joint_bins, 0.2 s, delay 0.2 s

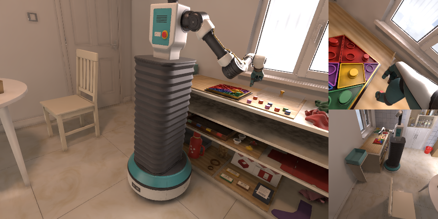R joints 8 45 96 47 -64 3, 487 -451 919, 1 5 -100, 100 4 2, 25, tips 15 19 125, 15 74 125, 7 44 74, -10 40 66, -21 39 59. Torso joints 409. Base. Camera -940 -750 1215, 72 57 -40, 65 -76 7

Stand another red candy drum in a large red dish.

131 121 112 123 137 119 68 128 128 128 128 128 128 128 128 128 128 128 128 128 128 128 128 128 128 128
